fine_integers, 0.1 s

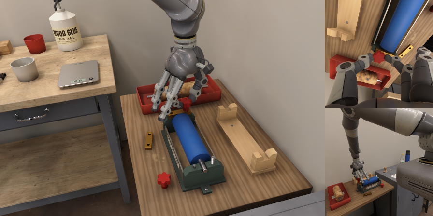R 626 132 124, -1 0 -100, -96 -27 1, 27, tips 0 -26 175, 30 108 170, 0 24 177, -30 95 176. Base. Camera 389 -478 564, 21 79 -58, 95 -30 -7
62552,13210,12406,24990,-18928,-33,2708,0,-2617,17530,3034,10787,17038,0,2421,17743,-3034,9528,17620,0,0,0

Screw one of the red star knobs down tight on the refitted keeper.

62548,13237,12488,25011,-18912,-18,2657,0,-2717,17530,3034,10844,16993,0,2521,17743,-3034,9491,17637,1,0,0
